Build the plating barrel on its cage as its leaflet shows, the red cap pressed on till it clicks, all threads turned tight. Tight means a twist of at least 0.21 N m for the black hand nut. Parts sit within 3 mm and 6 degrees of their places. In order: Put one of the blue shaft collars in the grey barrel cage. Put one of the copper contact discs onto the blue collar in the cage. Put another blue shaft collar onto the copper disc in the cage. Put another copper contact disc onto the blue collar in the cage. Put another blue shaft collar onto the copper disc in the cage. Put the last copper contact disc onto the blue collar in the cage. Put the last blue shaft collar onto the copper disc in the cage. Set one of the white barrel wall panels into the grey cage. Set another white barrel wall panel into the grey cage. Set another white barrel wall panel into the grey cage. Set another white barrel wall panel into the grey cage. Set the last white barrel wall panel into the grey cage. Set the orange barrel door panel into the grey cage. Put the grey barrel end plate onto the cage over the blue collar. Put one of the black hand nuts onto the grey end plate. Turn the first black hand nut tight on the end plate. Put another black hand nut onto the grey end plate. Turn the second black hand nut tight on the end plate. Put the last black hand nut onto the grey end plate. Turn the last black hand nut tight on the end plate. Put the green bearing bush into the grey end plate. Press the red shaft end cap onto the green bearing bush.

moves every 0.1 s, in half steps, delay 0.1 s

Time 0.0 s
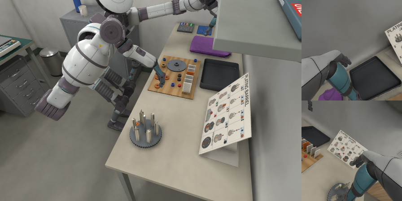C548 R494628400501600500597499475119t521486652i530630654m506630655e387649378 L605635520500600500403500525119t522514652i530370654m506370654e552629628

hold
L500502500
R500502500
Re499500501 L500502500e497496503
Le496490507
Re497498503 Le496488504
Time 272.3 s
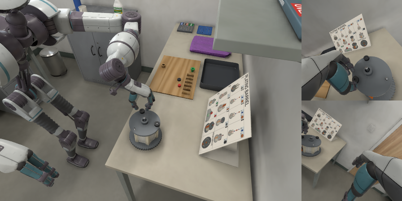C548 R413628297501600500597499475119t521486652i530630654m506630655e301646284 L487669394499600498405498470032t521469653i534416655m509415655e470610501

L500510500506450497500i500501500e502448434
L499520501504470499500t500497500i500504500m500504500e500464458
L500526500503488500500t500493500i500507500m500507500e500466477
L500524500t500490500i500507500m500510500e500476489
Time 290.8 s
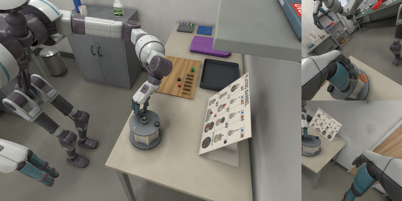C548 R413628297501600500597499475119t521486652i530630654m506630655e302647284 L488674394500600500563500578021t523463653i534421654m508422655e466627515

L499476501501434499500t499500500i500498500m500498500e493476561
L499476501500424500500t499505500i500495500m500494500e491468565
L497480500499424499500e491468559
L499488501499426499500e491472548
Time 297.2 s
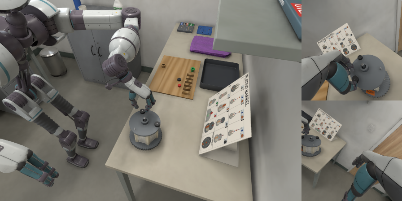C548 R413628297501600500597499475119t521486652i530630654m506630655e301646284 L487669393499600498400499504032t522468653i534416655m509416654e469610510

L500524500504472499500t500497500i500504500m500503500e503510463
L500530500t500493500i500508500m500507500
L500524500t499490500i500506500m500510500
L499512501t499494500i500506500m500505500
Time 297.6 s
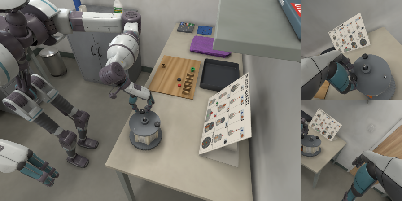C548 R413628297501600500597499475119t521486652i530630654m506630655e301647284 L487674394500600500401500487023t522464653i534421655m509420654e469613505

Lt500501500i500502500m499500500
Lt501488496i499508498m499506497
Lt503475491i497514495m499512494
L500502500500508500500t504467487i497518493m499516493
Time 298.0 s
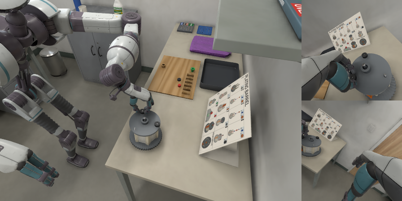C548 R413628297501600500597499475119t521486652i530630654m506630655e301647284 L487674394500600500401500487018t522461653i534423655m509422654e469613505

L500502500500520500500
L500500500500540500500i497518493m499516493
L501500501499562501500e494486565
L500502503499580501500
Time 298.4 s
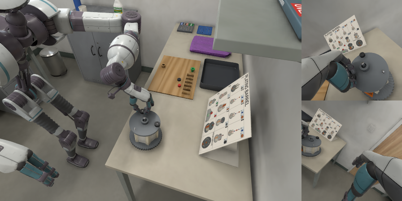C548 R413628297501600500597499475119t521486652i530630654m506630655e302647284 L487674394500600501400500509016t522460653i534424655m508423654e468611513

L500502503499592501500e484488586
L501500501497592500500e484482575
L501500501496584501500e487474558
L500502500497576503500
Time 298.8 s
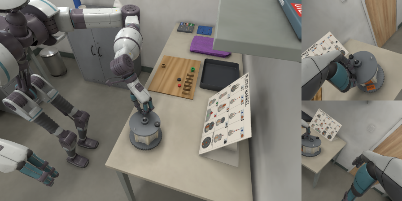C548 R413628297501600500597499475119t521486652i530630654m506630655e302647284 L487674394500600502426499567016t522460653i534424655m508423654e466606527

L500502500497570503500e493486524
L500502500497566503500
L501502499497564500500
L501502499497562500500
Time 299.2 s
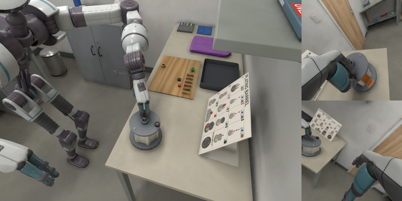C548 R413628297501600500597499475119t521486652i530630654m506630655e302647284 L487674394500600501470499595016t522460653i534424655m508423654e465605531

L501502499499562501500e501540490
L501502499500564503500e502572476
L501502499500566503500e500594463
L501502499500568503500t502468487m500514494e502580451
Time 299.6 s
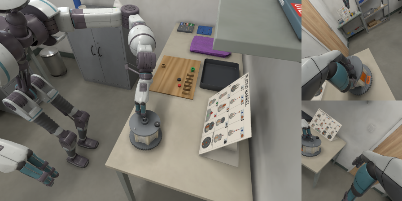C548 R413628297501600500597499475119t521486652i530630654m506630655e301647284 L488674394501600501517499599016t522460653i534424655m508424654e465618526

L500502497500572503500t502470489i497517494
L500502497501564501500t500485496i499509498m500507498
L500502497501548501500t500501500i500501500m499500500
L499500499501520501500i500499500
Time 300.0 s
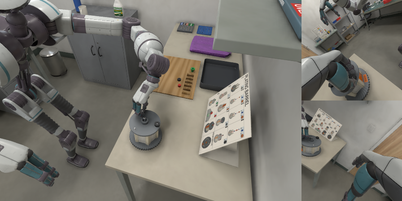C548 R413628297501600500597499475119t521486652i530630654m506630655e302646284 L488674394500600500561500579017t523461653i534423655m509423654e466625515

L499496499501490501500m500499499
L500486500501464499500t500499500i500499500m500499500e497482534
L500476500501444499500t500500499i500498500m500498500e496472552
L499474501500432500500t500504499i500494499m500494500e493470561
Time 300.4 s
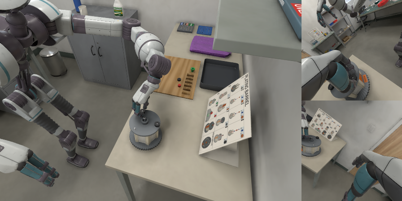C548 R413628297501600500597499475119t521486652i530630654m506630655e302647284 L488672394500600501550499586020t523463653i534422655m508422654e466621520

L497484503499426501500t499505500i500494500m500494500e490470561
L499486501497426500500m501496501
L499492501499428499500t499502501m501498501
L499496501499430499500e491510525
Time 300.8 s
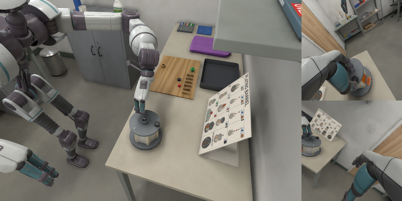C548 R413628297501600500597499475119t521486652i530630654m506630655e301647284 L488669394499600501499499600031t522468653i534416655m509416654e464615530

L499498499499428499500e489558511
L499500499499422499500e487596490
L499500499500416497500e483616466
L501500501501416499500e489594452
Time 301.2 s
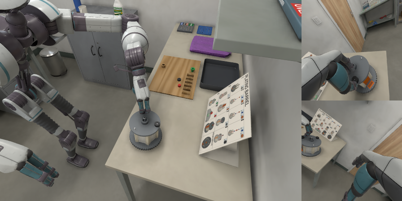C548 R413628297501600500597499475119t521486652i530630654m506630655e302647284 L487668394499600500446499584032t522468653i534416655m509416655e461633528

L501500499501422499500
L501508499503438497500
L499514499501458496500
L499526501503476497500
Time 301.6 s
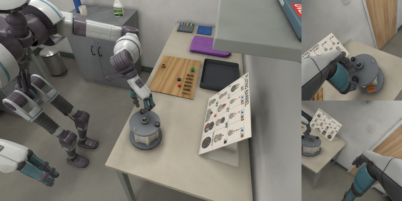C548 R413628297501600500597499475119t521486652i530630654m506630655e302646284 L487669393499600499412499547032t522468653i534416655m509416655e461641520

L501534501
L500528500
L500514500
hold
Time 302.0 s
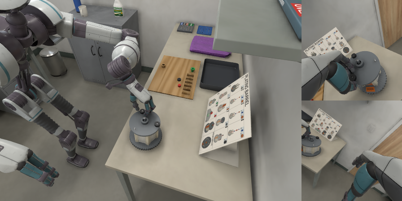C548 R413628297501600500597499475119t521486652i530630654m506630655e302647284 L487675394500600500409500541032t522468653i534416655m509416655e461643519

hold
hold
L500500497t500499500i499501500m500501500
L500498497t500497500i500503500m500502500
Lt500494500i500506500m500505500
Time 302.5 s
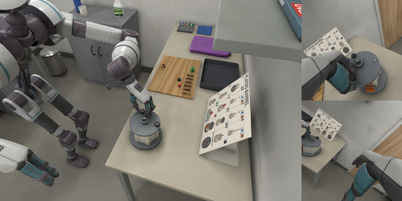C548 R413628297501600500597499475119t521486652i530630654m506630655e302647284 L487675393500600500409500541030t522467653i533417655m509417655e461643518

Li500506500m500505500
Lt500495500i500506500m500505500
Lt500501500i500506500m500501500
Lt500499499i500501499m500501499
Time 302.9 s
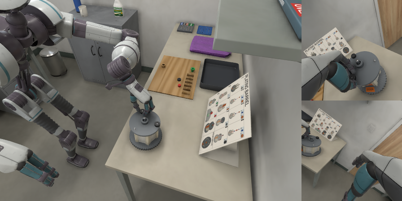C548 R413628297501600500597499475119t521486652i530630654m506630655e302647284 L487674393500600500409500541022t522464654i534424655m509421655e461643518

Lt501486496i499506498m499507497
L500500500t502475492i498510496m499512495
Lt502474491i498511496m499512495
Lt502476492
hold
L501498501500508500500t502473491i498512496m500513495
L501498501500518500500t502470489i498513495m499514494e500490517
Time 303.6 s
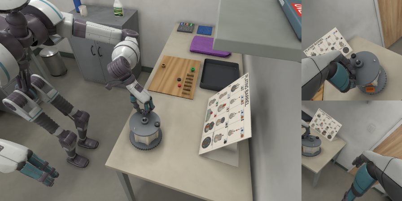C548 R413628297501600500597499475119t521486652i530630654m506630655e302647284 L487675393500600500409500542017t522461653i534425654m509422654e461643519

L501498501500532500500t502466487i497515495m499516493
L503498500499542501500t502467487
L503498500499552501500
L501498501497556500500e496484535
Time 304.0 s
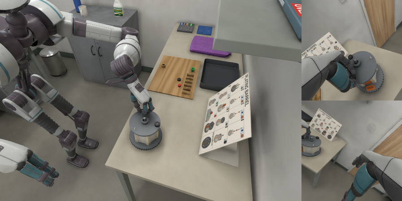C548 R413628297501600500597499475119t521486652i530630654m506630655e302647284 L487675393500600501423499563017t523461653i533425654m508422654e460641525

L503498500497550500500
L503498500499542501500
L501498499499538501500
L501498499499536501500
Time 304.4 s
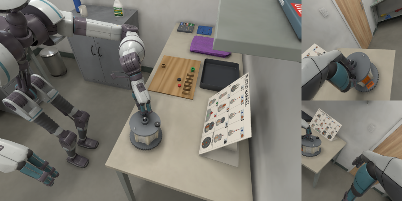C548 R413628297501600500597499475119t521486652i530630654m506630655e302647284 L487675394500600501449499586016t524461653i533425654m508423654e460638529

L501498499499536501500t499467487i498516494
L501498499499538501500
L501498499500538500500
L501500499500536500500e504492493
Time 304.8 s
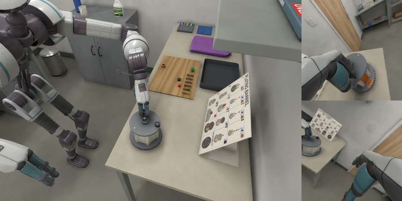C548 R413628297501600500597499475119t521486652i530630654m506630655e302647284 L488675394500600500474500597016t525461653i533425654m508424654e460637529

L500500497499536501500
L500500497499538501500t497467487m500513494
L500500497500538500500
L500500497500538500500
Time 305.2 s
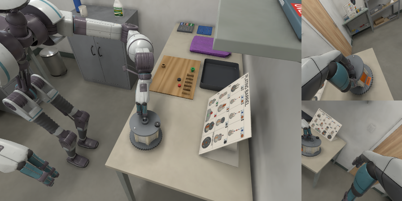C548 R413628297501600500597499475119t521486652i530630654m506630655e302647284 L488675394500600500501500600016t526461653i533425655m508425654e461637526

L500500497500538500500t495467487m500512495
L500500497499538501500
L499500496499538501500e509496469
L499500496501536501500t493467487
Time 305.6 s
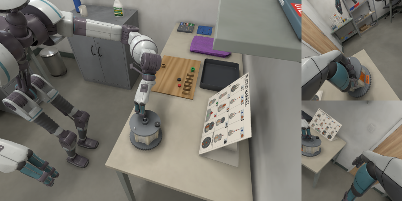C548 R413628297501600500597499475119t521486652i530630654m506630655e302647284 L488675394500600499527501596016t526461653i533424655m508425654e462637522

L499500496501524501500
hold
Lt491467487
hold
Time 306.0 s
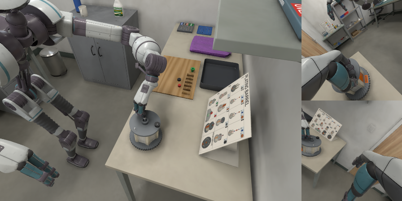C548 R413628297501600500597499475119t521486652i530630654m506630655e302647284 L488675394499600500539500592015t527461653i533424655m508425654e462637519

L497500497
Lt490468486
Lt493476491i498513495m500508496
Lt497491498i499504499m500503499
Lt500501500i500499500m500499500
hold
Lt499500500i500499500m500499500
Lt499500500i500499500m500499500
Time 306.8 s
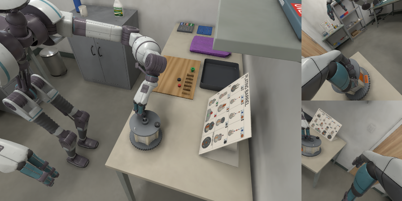C548 R413628297501600500597499475119t521486652i530630654m506630655e301647284 L488674393499600500540500592020t528464654i534423655m507424654e463637519

Lt499501499i500497500m500496500
Lt497504499i500494500m501493500
Lt495504499i500495500m501493500
Lt494503500m501496501
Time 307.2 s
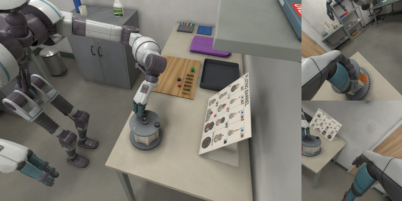C548 R413628297501600500597499475119t521486652i530630654m506630655e301647284 L488675393499600500540500592029t525467653i534418655m508418654e463637519

L500496500
L500474500t498499501
L500450500t500499500
L500440500
